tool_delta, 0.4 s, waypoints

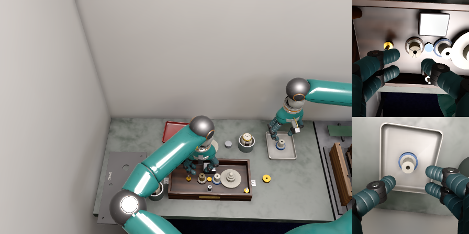R 336 1080 742, 0 100 -1, -99 -1 -15, 36, tips 0 -27 145, 12 26 146, -12 26 146. L 35 1072 602, -1 100 0, 100 1 -6, 25, tips 0 22 146, 12 -21 147, -12 -21 146. Base. Camera 1963, -3 79 61, 100 4 0

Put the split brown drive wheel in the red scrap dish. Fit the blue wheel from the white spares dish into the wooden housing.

R500493519500500522501t500500500i500500500m500500500 L501509518500500500501t500499500i500500500m500500500 B500500500
